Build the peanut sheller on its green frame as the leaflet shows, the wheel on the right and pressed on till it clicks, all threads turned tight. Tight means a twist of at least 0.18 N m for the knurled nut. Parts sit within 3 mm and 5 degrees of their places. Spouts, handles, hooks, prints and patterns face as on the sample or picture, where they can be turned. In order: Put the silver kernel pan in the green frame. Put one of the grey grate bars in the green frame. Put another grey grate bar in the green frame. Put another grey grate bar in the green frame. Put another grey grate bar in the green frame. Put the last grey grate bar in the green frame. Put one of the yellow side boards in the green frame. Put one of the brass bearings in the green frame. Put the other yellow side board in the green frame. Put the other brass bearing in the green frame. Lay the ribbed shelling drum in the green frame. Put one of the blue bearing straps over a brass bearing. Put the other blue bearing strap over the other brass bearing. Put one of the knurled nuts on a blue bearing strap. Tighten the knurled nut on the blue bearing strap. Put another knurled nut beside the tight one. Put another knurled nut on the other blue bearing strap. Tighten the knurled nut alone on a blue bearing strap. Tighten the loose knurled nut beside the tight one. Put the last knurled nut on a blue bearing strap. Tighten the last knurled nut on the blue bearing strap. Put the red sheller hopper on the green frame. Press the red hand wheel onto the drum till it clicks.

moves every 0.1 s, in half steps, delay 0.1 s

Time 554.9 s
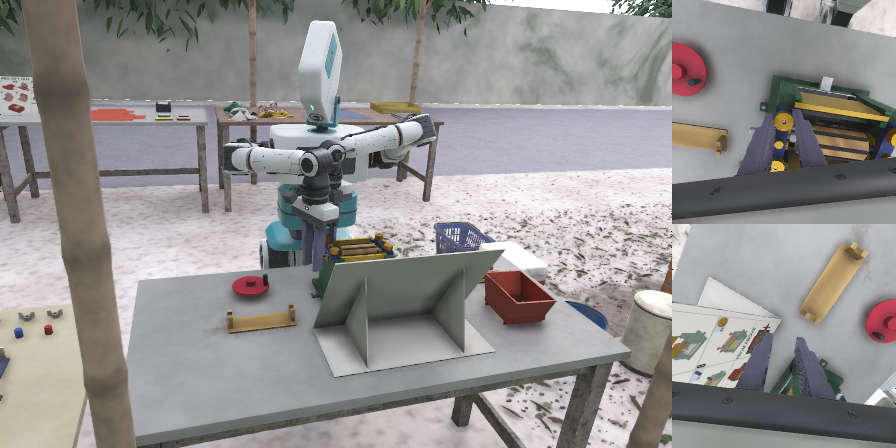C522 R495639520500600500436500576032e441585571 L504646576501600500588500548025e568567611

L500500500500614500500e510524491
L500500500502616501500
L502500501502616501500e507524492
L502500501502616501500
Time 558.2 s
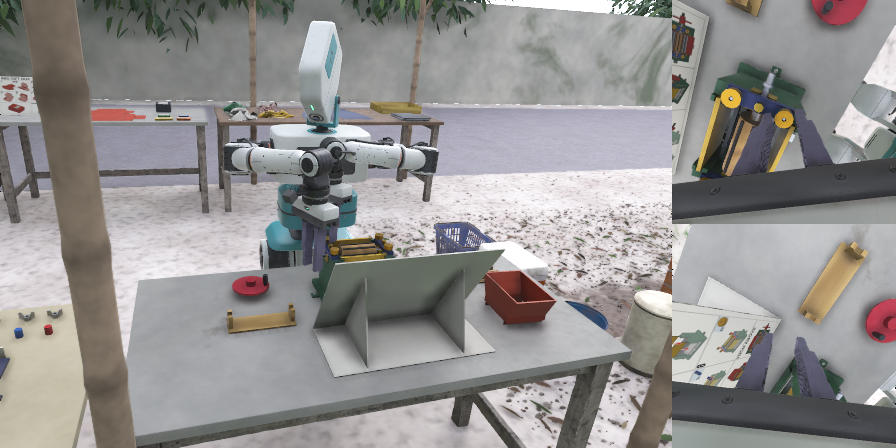C522 R495639520500600500436500576032e441585571 L504644576500600500419500558032e572588605

L500500500500384500500e500480504
L500500500500384500500
L499500497500384500500
L500500500500382500500e499484504
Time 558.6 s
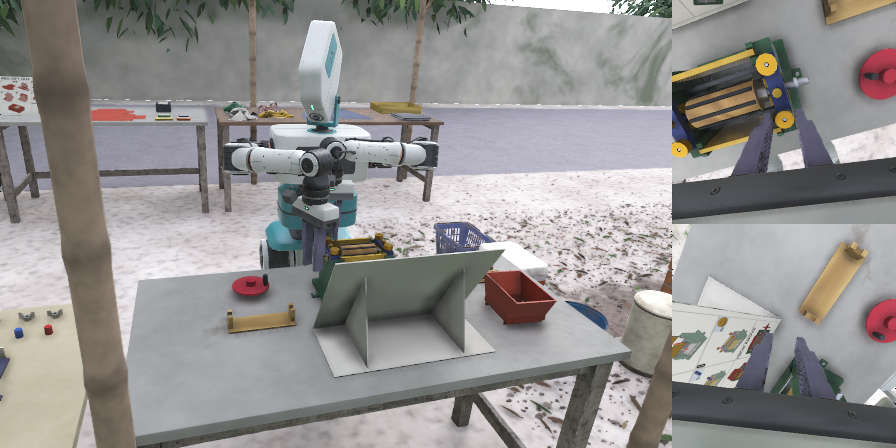C522 R495639520500600500436500576032e441585571 L504644576500600500403500474032e572584606

L500500500500382500500
L500500500500384500500e498478506
L500500500500384500500
L500498500500384500500
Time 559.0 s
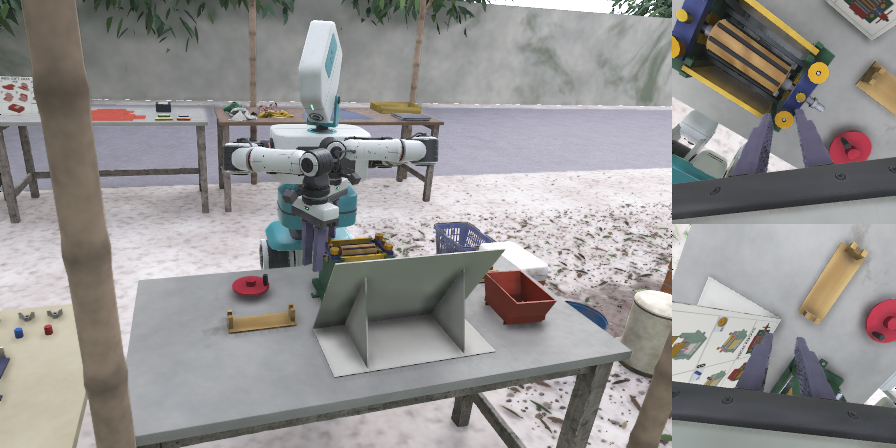C522 R495639520500600500436500576032e441585571 L504644576500600500460500408032e572580607

L500500500500384500500e497478507
L500500500500384500500
L499500502502384501500
L500500500502384501500e494474509
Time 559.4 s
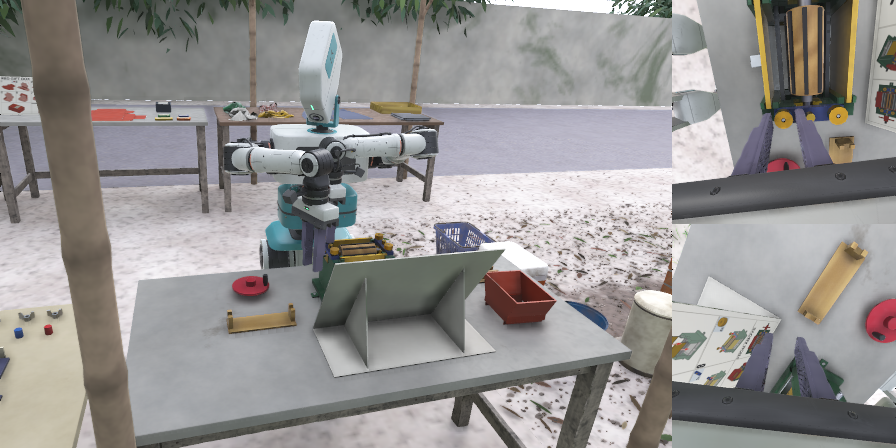C522 R495639520500600500436500576032e441585571 L504644576500600499547499411032e571575608

L501500498500384500500
L500500500500382500500
L499500502500384500500e492474510
L500500500500384500500
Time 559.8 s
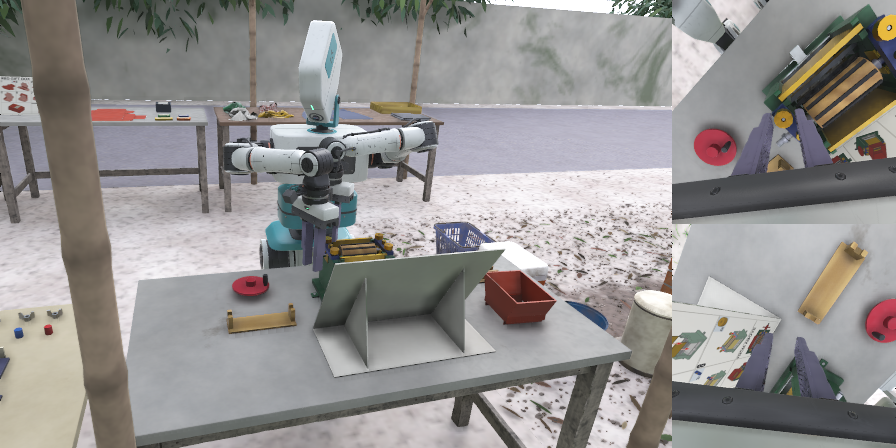C522 R495639520500600500436500576032e441585571 L504644576500600500598500482032e570571610

L500500500500384500500
L500500500500384500500e488470514
L500500500500384500500
L500498500500384500500
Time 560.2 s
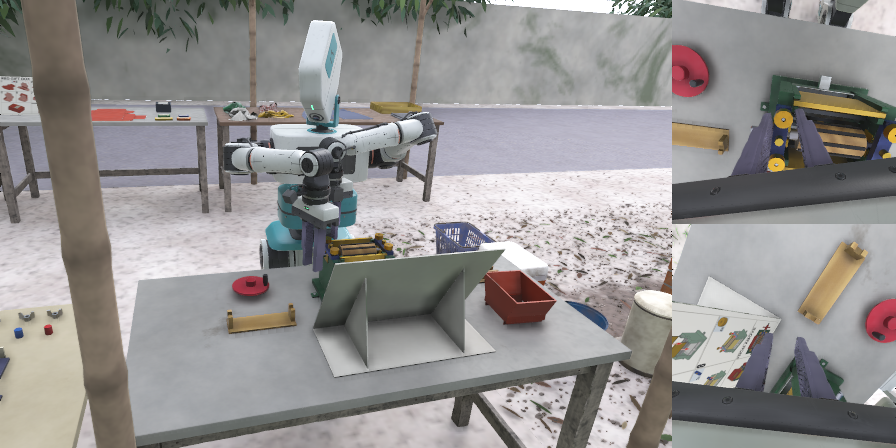C522 R495639520500600500436500576032e441585571 L504644576500600500576500565032e568564613

L500500500500388500500e483470515
L500510500500410500500
L500516500500440500468
L500512500500470500500
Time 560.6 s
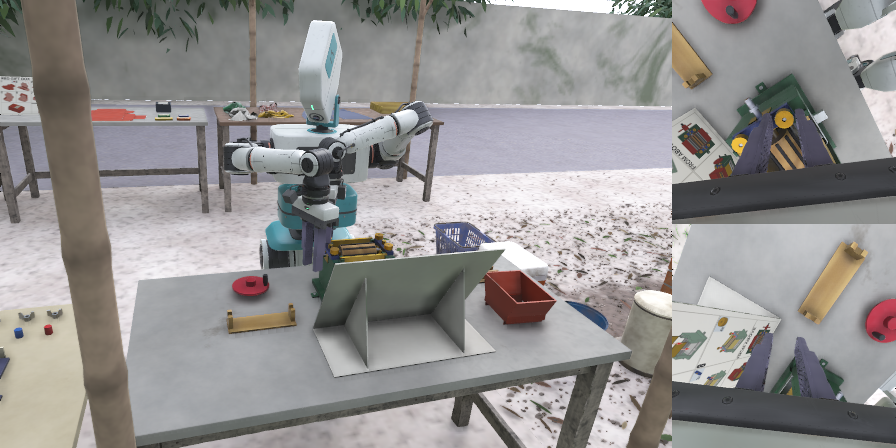C522 R495639520500600500436500576032e441585571 L504645576500600500505500600032e564558615

L500504500500490500500
L500500500
hold
hold
hold
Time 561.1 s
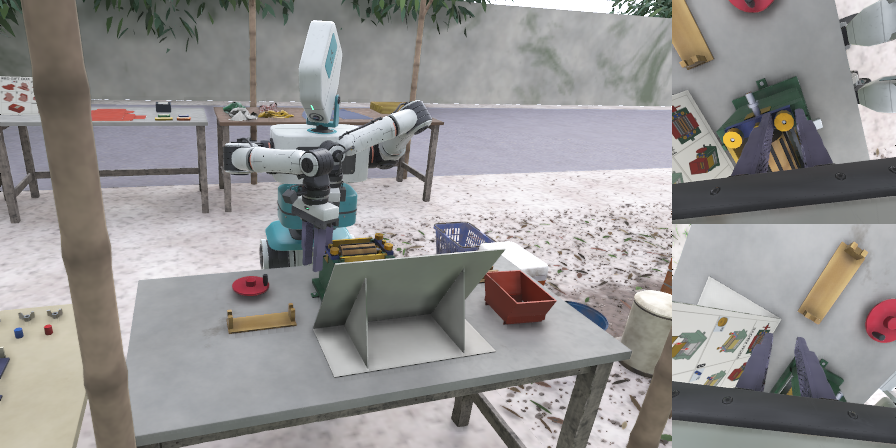C522 R495639520500600500436500576032e441585571 L504646576500600500491500600032e564558615

hold
hold
hold
L500500500500508500500
L500500500499550502500e509508495
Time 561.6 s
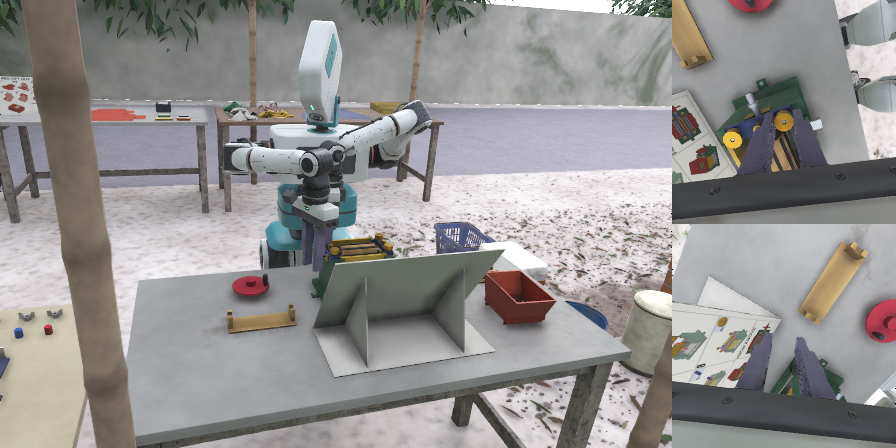C522 R495639520500600500436500576032e441585571 L504646576500600500491500600025e564558615

L500500500499594502500
L500500500499612502500
L500500500499614502500e516530487
L500500500499614502500
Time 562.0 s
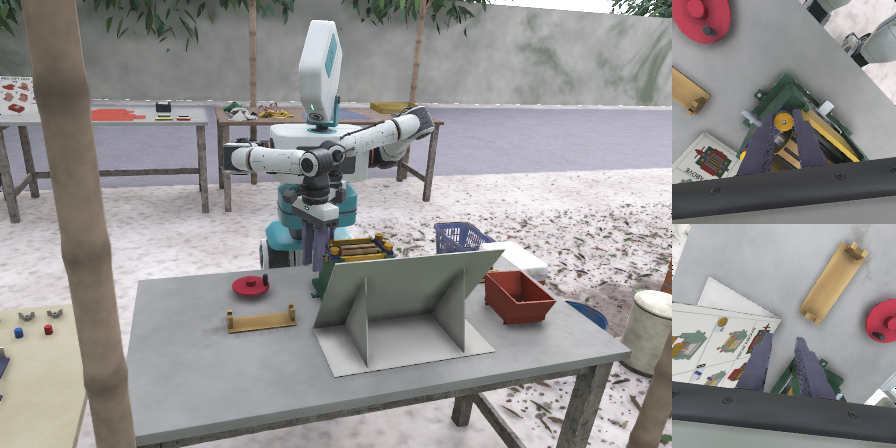C522 R495639520500600500436500576032e441585571 L504646576500600500549500587025e567563613

L500500500500616500500
L500500500500616500500e513526490
L500500500502616501500
L500500500502616501500e510524491
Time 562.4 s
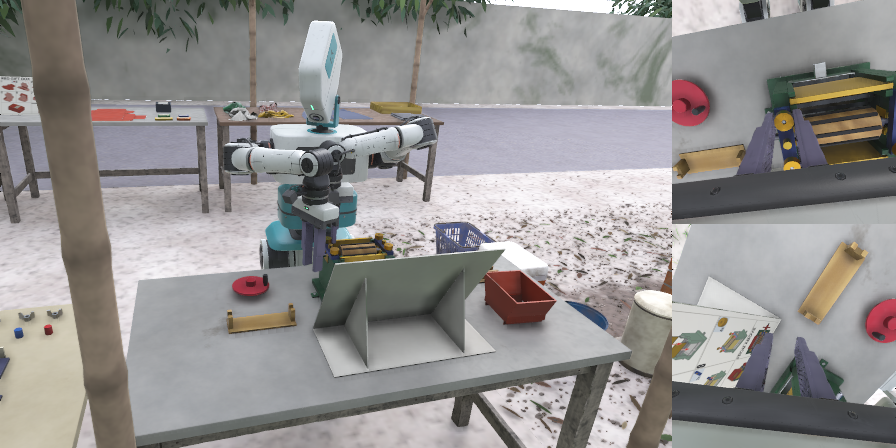C522 R495639520500600500436500576032e441585571 L504646576501600500598500517025e569569610

L502500501502614501500
L502500501502614501500
L502500501502616501500e505522493
L502500501502616501500
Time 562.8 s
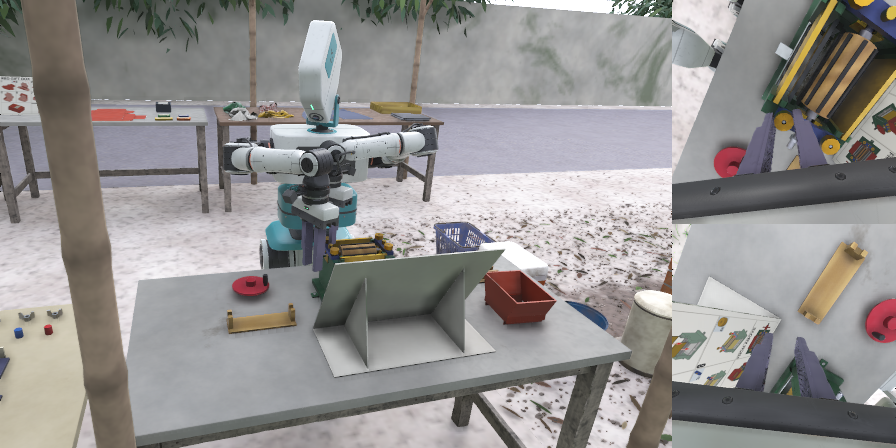C522 R495639520500600500436500576032e441585571 L503646576500600499576499435025e571575608

L502500501502614501500
L502500501502616501500e502518494
L502500501501616498500
L502500501501614498500
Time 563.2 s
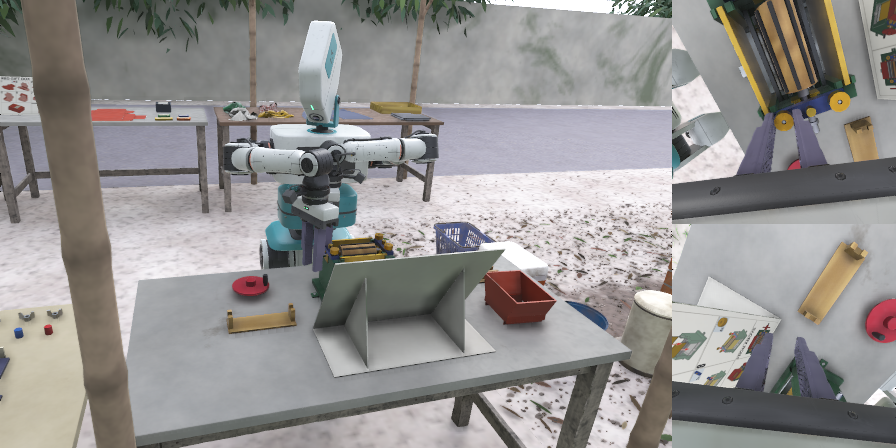C522 R495639520500600500436500576032e441585571 L503646576500600499496499400025e572579607

L502500501501614498500e500514496
L503500499501616498500
L503500499501616498500
L503500499501616498500e497512497
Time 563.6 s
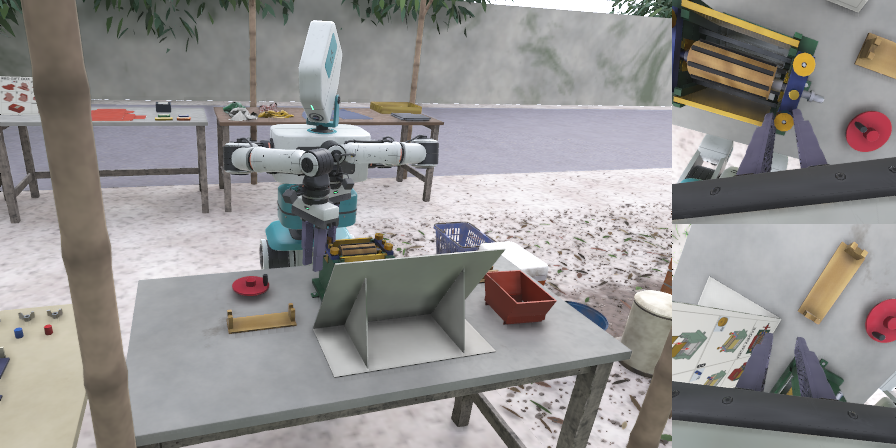C522 R495639520500600500436500576032e441585571 L503646576500600500420499439025e573583606

L501500498501616498500
L501500498500618500500
L501500498498618499500e499510497
L500500500500620500500
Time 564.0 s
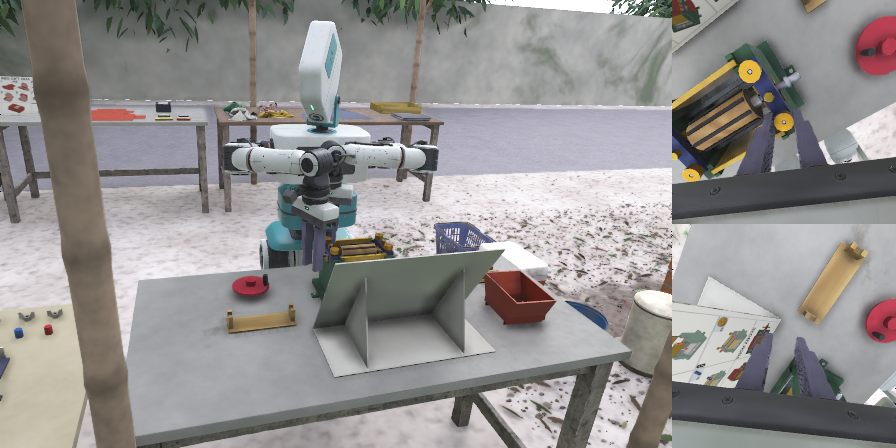C522 R495639520500600500436500576032e441585571 L504646576500600500402500522026e572587605

L501500503500614500500
L502500501500570500500
L502500501500528500500e502498501
hold
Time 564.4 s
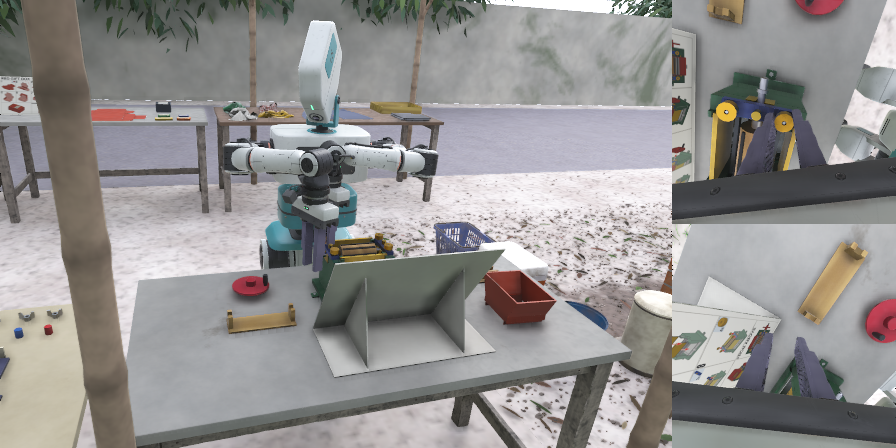C522 R495639520500600500436500576032e441585571 L503646576500600500441500581024e572590605

hold
L502500501500506500510
L502500501500504500508
hold
hold
